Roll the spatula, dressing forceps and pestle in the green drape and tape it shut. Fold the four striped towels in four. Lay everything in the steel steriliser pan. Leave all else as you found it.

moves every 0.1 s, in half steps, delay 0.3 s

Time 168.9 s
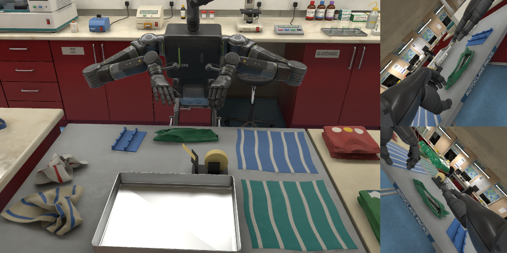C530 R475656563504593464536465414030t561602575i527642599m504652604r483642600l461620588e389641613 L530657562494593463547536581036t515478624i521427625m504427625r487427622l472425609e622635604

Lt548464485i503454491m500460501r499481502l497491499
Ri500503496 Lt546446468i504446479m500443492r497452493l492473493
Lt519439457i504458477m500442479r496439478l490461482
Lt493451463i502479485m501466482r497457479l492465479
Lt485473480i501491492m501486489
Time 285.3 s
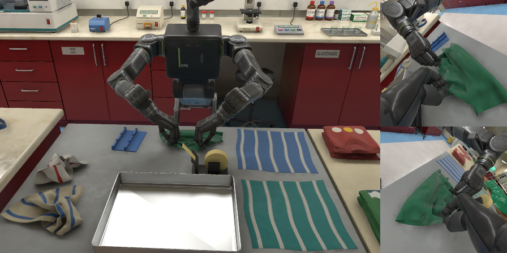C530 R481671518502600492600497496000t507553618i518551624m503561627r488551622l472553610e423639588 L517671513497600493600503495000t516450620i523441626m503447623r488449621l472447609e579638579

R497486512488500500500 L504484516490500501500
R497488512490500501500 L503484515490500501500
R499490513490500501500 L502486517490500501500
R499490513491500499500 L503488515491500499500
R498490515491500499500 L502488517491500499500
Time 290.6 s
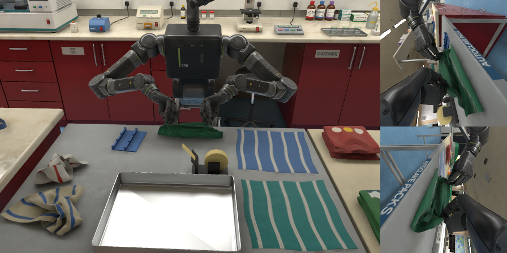C530 R478662537500559419598484488000t507554618i518551624m503562627r488551622l472553610e393657618 L522661535493559419599516503000t515447619i525442626m504449623r488449621l472448609e615657608

R500506521491500499500 L502506520491500499500
R500506521491500499500 L501506522491500499500
R501508522493500500500t512519489 L501510522493500500500
R502508520492500502500 L500510521493500500500
R501508522490500501500 L500512521490500501500
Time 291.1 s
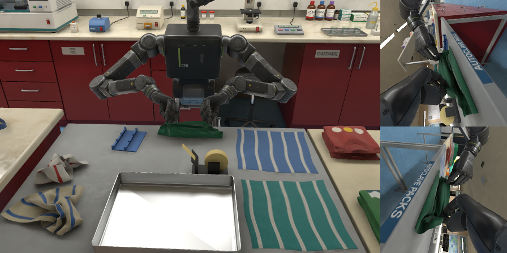C530 R479663541500552414598483489000t507554618i518551624m503562627r488551622l472553610e391661624 L523663539493551415599516501000t515447619i525441626m504449623r488449621l472448609e617661614

R501508522491502499500 L500510521490500501500
R501508519493502500500 L501508519493500500500
R503506515495500501500 L503506515496500500500
R500504512496500500500 L500506512496500500500
R499502509 L499504509
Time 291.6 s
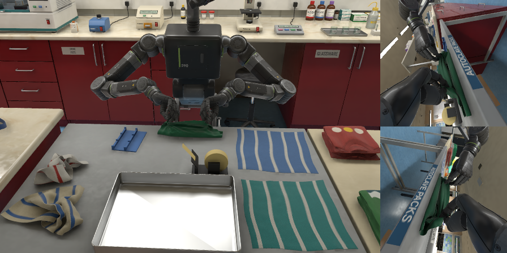C530 R479666545499546411598483490000t507554618i518551624m503562627r488551622l472553610e391664629 L523666543492546411599517500000t515447619i525441626m504449623r488449621l472448609e618665618

R500500504498500499500
L501498503
hold
R501498503
hold
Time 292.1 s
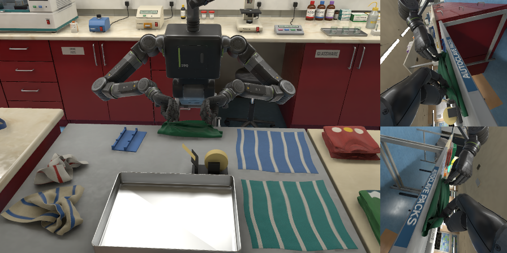C530 R479667548499543410598482490000t507554618i518551624m503562627r488551622l472553610e391667631 L523667546492543410599517500000t515447619i525441626m504449623r488449621l472448609e618667621

R501498503497500501500 L501498503497500501500
R500498504495500501500 L501498503493500500500
R500500504490500501500 L500500504490500501500
R500500507486500501500 L500500504487500499500
R501502505483500502500 L499502506484500500500
R500502507481500501500 L499502506480500502500
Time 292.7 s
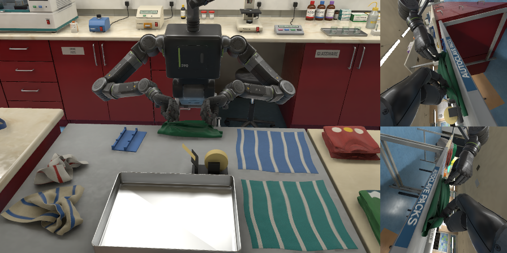C530 R479667548499541409598483491000t507554618i518551624m503562627r488551622l472553610e391667632 L523667546492541409599517499000t515447619i525441626m504449623r488449621l472448609e618667622

R500502507478500501500 L499502506478500501500
R500504507478500501500 L501502505478500501500
R500504507478500501500 L501502505478500501500
R501504505478500501500 L501504505478500501500
R501502505477500500500 L499502506477500500500
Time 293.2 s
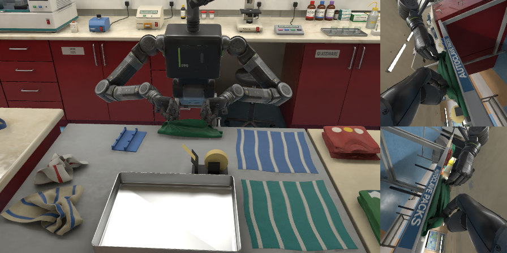C530 R479667549499527404598483494000t507554618i518551624m503562627r488551622l472553610e393672638 L523667547492526404598517497000t515447619i525441626m504449623r488449621l472448609e617672628

R500502504477500500500 L499502506478500501500
R499504506478500501500 L500502504478500501500
R501504505478500501500 L500502504478498501500
R501504505478500501500 L500502504478500501500
R500504504478500501500 L500504504478500501500
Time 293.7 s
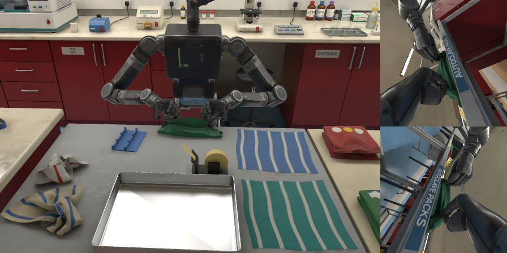C530 R479668550499509400598482497000t507554617i518551624m503562627r488551622l472553610e397680647 L523668548492509401598517493000t516447619i525441626m504449623r488449621l472448609e613679637

R500504504478500501500 L501504503478500501500
R501506503478500501500 L500504504478500501500
R501506503478500501500 L500504504478500501500
R501506503478500501500 L500504504478500501500
R501506503478502501500 L498504503478498501500
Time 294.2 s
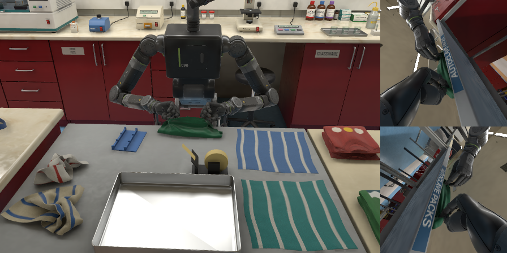C530 R480668551499491400599483501000t507554617i518551624m503563627r488551622l472553610e405687656 L523668548492490401598517490000t516447619i525441626m504449623r488449621l472448609e606687647

R501504503479502500500 L499504502478498501500
R499504502481500501500 L499504502481500501500
R499504502484500500500 L501502503484500500500
R500502500488500500500 L500502500488500500500
R500502500491500499500 L500502500493500500500
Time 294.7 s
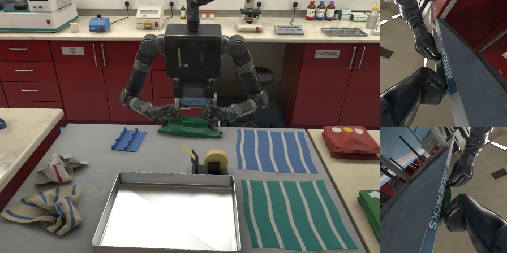C530 R480669551499473404599484503000t506554617i518551624m503563627r488551622l472553610e416694663 L523669549492472404598516488000t516447619i525441626m504449623r488449621l472448609e596694655

R500500500
L499498502497500501500
L500498500
hold
hold
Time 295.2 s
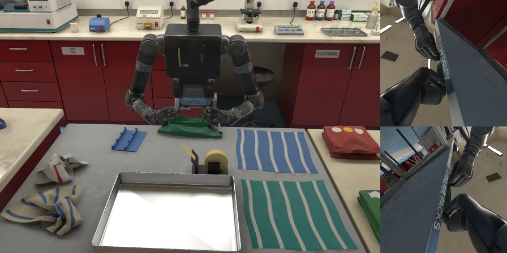C530 R480670552499465406599485505000t506554617i518551624m503563628r488551622l472553610e422696666 L523669550492465406598515486000t516446619i525441626m504449623r488449621l472448609e591696658

hold
hold
L500500500
hold
R501500498
hold
R500498500
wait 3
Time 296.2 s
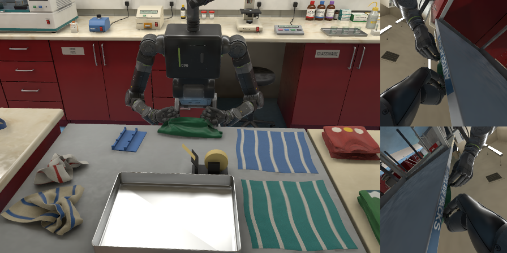C530 R480670551499465406599485505000t506554617i518551624m503563628r488551622l472553610e423696666 L523669549492465407598515486000t516446619i525441626m504449623r488449621l472448609e590696658

Rt512515492i502487494m501484493 Lt503484491i495520492m500503499l500499500
R500500500t510502500i502494497m501488495r500503500l500502500 Lt501497498i496513495m500500501r500498500l500497500
Rt508485506i501506501m501495497r500508500l499508500 Lt500514504i497502498m500493502r500492500l501494500
Rt507480507i499511503m501498498l499509500 L500500500t500519505i497500499m500492502r500492500l500493500
Rt509477507i500512503m500497497r500506500l500506500 Lt501521506r500494500l500494500
Rt509480505i500510502m500498498 Lt500515504l500496500
Rt502494501i500502500 Lt500504501
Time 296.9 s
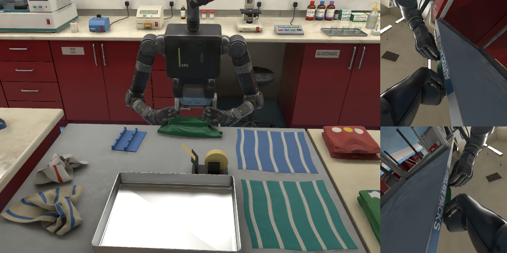C530 R480670551499465406599485505000t508553618i521549623m504562627r488554622l472556609e423696666 L523669550492465407598515486000t515448619i523441626m504448623r488446621l472444609e590696658

Rt499501500m500501501r500501500l500501500 Lt500499500i500499500m500499500r500499500
Rt498502500i500500499m500503501r500503500l500503500 Lt500499499i500497500m500497500r500497500l500497500
Ri500501500
Rt499500500
Rt499501499i500499500r500499500l501500500 Lt500501500
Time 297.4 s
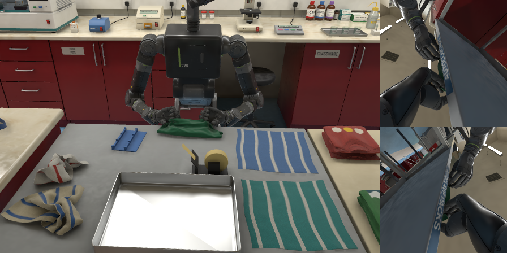C530 R480670551499465406599485505014t516531625i521561626m504560625r488560622l472562609e423696666 L523670549492465407598515486012t515468625i521440625m504440625r488440621l473438609e590696658

Rt500498500i500502500m500503500r500502500l500503500 Lt500503500i500497500m500497500r500497500l500497500
R500500500t500497500
Lm500498500r500498500l500498500
Rt500500499i500499500m500499500r500500499l500499500
Rt500497500i500503500m500503500r500503500l500502500 L500500500t500503500i500498500m500498500r500498500l500498500
R498500503t500501500i500501500m500500499r500501500l501500500 L502500501t500501500i500499500m500499500r500499500l500499500
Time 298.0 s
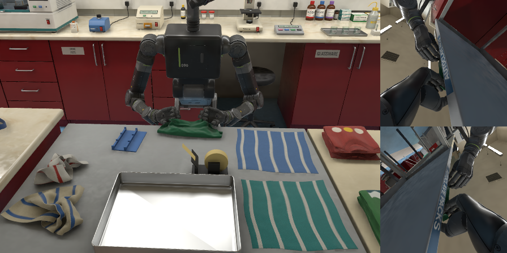C530 R480670551499465406599485505018t515530625i521563625m504564625r488564622l472567610e423696666 L523669549492465407598515486019t515470624i521436625m504436625r488435621l472433609e590696658

R497500505t500495500i500505500m500505500r500505500l500505500 L502500504t500504500i500496500m500496500r500496500l500496500
R495500504t500499500i500501500m500501500r500501500l500501500 L504500505t500501500i500499500m500499500r500499500l500499500
R495500504t500494500i500505500m500505500r500505500l500505500 L504500505t500505500i500495500m500495500r500495500l500495500
R497500505t500499500i500502500m500501500r500501500l500501500 L504500505t500501500i500499500m500499500r500499500l500499500
R498500508t500495500i500505500m500504500r500504500l500504500 L503500506t500504500i500496500m500496500r500496500l500496500
R498500511t501500500i500500499m500500501r500499500l500500499 L504500509t500501500i500499500m500499500r500499500l500499500
